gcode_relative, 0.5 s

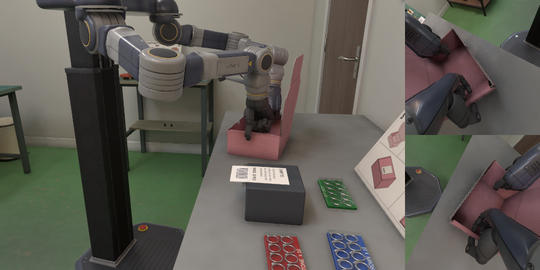R 464 -108 846, -4 -43 -90, 10 90 -43, 3, tips 17 32 107, 19 55 105, 7 45 62, -10 43 56, -22 42 51. L 485 115 838, 4 35 -94, 10 93 35, 14, tips 17 -27 106, 18 -68 106, 6 -44 67, -10 -41 62, -22 -40 56. Base. Camera 587 -973 1158, -28 91 -32, 96 29 -1

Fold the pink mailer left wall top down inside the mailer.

T1 G91 G1 X0.0 Y0.0 Z0.0 A0.0 B0.0 C0.0 S0.0
T2 G91 G1 X-0.2 Y0.8 Z-1.1 A3.6 B-0.4 C0.0 S0.0
T2 M100 (thumb) 0.3 -3.2 -0.9
T2 M100 (index) 0.3 3.7 -0.3
